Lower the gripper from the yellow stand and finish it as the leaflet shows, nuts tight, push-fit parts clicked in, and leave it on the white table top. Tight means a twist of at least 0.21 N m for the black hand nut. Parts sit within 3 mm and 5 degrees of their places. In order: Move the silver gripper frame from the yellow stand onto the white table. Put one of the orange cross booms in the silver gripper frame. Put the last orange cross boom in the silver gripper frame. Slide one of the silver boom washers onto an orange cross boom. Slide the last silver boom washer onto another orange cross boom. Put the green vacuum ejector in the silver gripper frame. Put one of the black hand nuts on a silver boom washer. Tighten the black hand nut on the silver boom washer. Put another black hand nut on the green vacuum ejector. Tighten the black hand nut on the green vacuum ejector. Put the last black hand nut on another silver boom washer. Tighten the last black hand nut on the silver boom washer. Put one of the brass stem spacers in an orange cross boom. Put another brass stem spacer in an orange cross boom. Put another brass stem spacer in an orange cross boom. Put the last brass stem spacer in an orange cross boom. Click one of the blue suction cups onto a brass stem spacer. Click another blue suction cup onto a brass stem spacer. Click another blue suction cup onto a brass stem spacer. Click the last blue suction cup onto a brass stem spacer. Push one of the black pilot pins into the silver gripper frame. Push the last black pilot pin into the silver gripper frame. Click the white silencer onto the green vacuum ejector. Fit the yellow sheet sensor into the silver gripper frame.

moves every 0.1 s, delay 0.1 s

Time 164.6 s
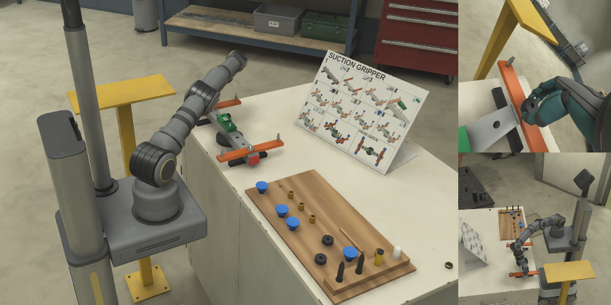C535 R486724658500600500421500561025t513520604i520558605m505557605e482673571

R500499499500532500500
R500499498500546500500t501515497i499492498m500492498
R500500498500556500500t501515496m500493498
R500500498500563499500t502515496
R500501498500568499500
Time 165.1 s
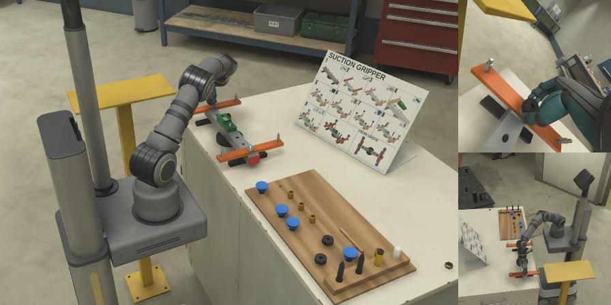C535 R486724658500600499475501597024t511520604i521557605m505557605e475653562

R500501498500569500500e424480507
R501501498501569500500
R501500499501569499500
R501498500501570498500t504513497i498491498m499491497
R500498500500569497500t502509498i498494499m500494498
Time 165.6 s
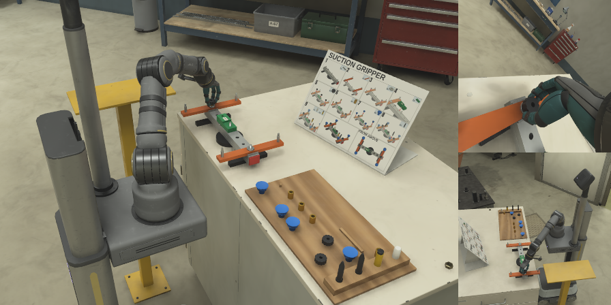C535 R486724658498600499570502571024t513521604i521558605m505558605e444653568

R500498501500567497500t499502500i500499500m500499500
R500498501500559498500t498500500i500501500m500502500
R500499500500526498500t499500499i501502500m500503500
R499500499499486499500t501500499i500503500m500503500
R499500498499455499500t501500500i500504500m500503500
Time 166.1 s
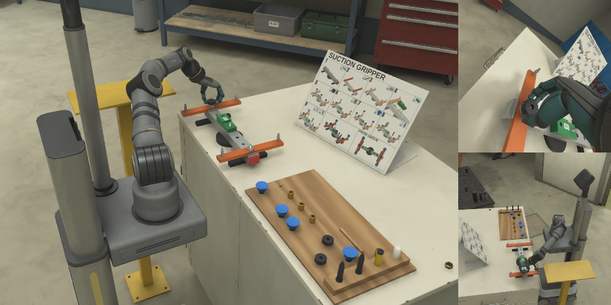C535 R487724658499600500598501519030t511517604i521559605m505560605e439667576

R499500498500441500500t501499500i500504500m500504500
R500501498500436500500
R500501498500435500500
R500499499501434500500t501499500i499500500
R500497500501434500500i499500500
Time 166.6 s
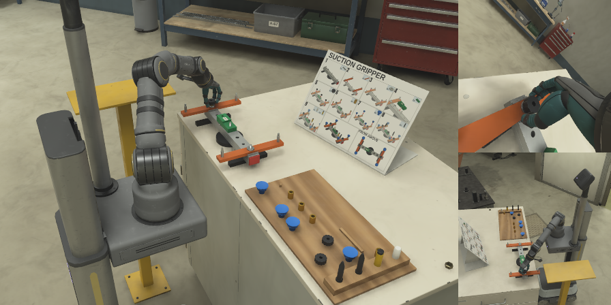C535 R486725657500600498545502590034t512516604i521563605m505564605e453649565

R501494501502434501500
R501493501502434501500
R502494501502434502500
R502495501502434502500i500499500m500499500
R504497499502444503500t500504500i500495500m500495500
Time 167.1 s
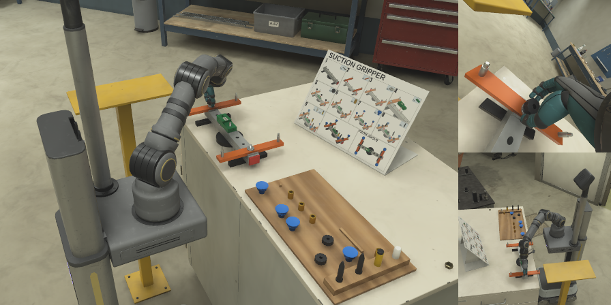C535 R485724658502600499451502587035t512516604i520563605m505564605e480658564

R504499498501457502500i500495500
R503500497500474502500t500499500i500495500m500495500
Ri500495500m500495500
Rt500499500i500499500m501500500
R502499498500499500500t501507499i499497499m500498499
